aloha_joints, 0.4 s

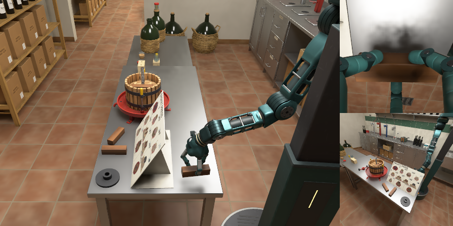R joints -104 16 62 -27 -45 -136, 12 431 83, 0 0 -100, -29 -96 0, 45, tips 0 -30 151, 25 14 151, -28 16 152. Torso joints 829. Base. Camera -879 508 982, 82 4 -57, 6 -100 2
[-1.808, 0.272, 1.084, -0.477, -0.789, -2.366, 0.30, 0.000, -0.030, 0.151, 0.025, 0.014, 0.151, -0.028, 0.016, 0.152, 0.829, 0.000, 0.000, 0.000]

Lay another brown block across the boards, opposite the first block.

[-1.804, 0.262, 1.352, -0.436, -1.054, -2.425, 0.20, 0.000, -0.027, 0.150, 0.020, 0.012, 0.149, -0.019, 0.011, 0.149, 0.829, 0.000, 0.000, 0.000]
